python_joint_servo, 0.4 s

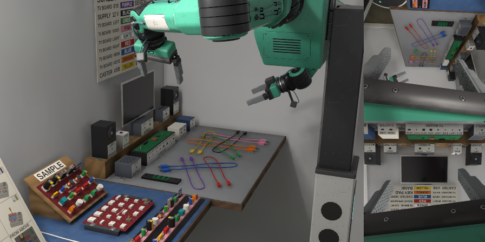R joints -52 69 -31 135 -71 -59 103, 254 -337 286, 89 0 -45, -9 98 -16, 110. L joints 45 90 -52 133 108 -63 -61, 377 307 486, 3 -51 -86, 99 -11 9, 110. Torso joints 945. Base. Camera -227 1705 803, 34 -89 -29, -93 -36 1
right.servo_j([-0.913, 1.203, -0.547, 2.353, -1.232, -1.036, 1.796])
right.gripper.move(0.110)
left.servo_j([0.787, 1.578, -0.914, 2.325, 1.893, -1.106, -1.064])
left.gripper.move(0.110)
torso.move(0.945)
base.move(0.000, 0.000, 0.000)

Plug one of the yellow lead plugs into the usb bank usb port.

right.servo_j([-0.919, 1.203, -0.541, 2.356, -1.232, -1.034, 1.794])
left.servo_j([0.791, 1.577, -0.914, 2.326, 1.895, -1.108, -1.062])
torso.move(0.940)
